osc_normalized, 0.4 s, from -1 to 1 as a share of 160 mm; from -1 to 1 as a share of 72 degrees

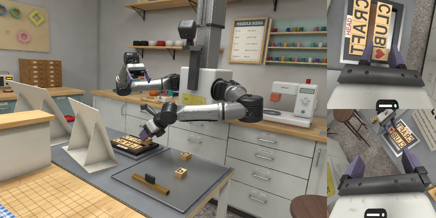R 471 -36 307, 11 77 -63, 98 -20 -8, 94. L 557 177 73, 19 -66 -73, -96 -28 0, 41. Base. Camera 1122 1004 409, -61 -77 -20, -79 61 6

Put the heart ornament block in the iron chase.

[0.000, 0.000, 0.000, 0.000, 0.000, 0.000, -1.00, 0.003, -0.013, -0.029, 0.000, 0.000, 0.000, 0.37, 0.000, 0.000, 0.000]
